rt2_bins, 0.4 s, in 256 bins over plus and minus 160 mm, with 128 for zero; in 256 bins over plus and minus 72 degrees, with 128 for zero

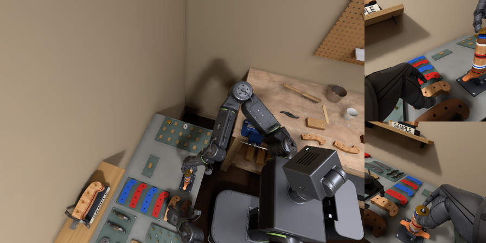R 461 -38 162, 4 39 -92, 100 -7 2, 15, tips 13 20 104, 12 57 105, 5 37 53, -8 36 47, -18 35 43. L 474 123 83, 0 -40 -92, -99 12 -5, 24, tips 13 -14 104, 13 -64 106, 6 -36 62, -8 -34 55, -18 -33 50. Base. Camera 409 237 1122, 14 -50 -86, -97 -25 -1

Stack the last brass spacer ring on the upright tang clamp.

0 128 128 127 128 128 128 191 128 122 129 128 134 129 128 128 128 128 128 128 128 128 128 128 128 128 128 128 128 180 128 128 128 128 128 128 128 128 128 128 128 128 128 128 128 128 128 128
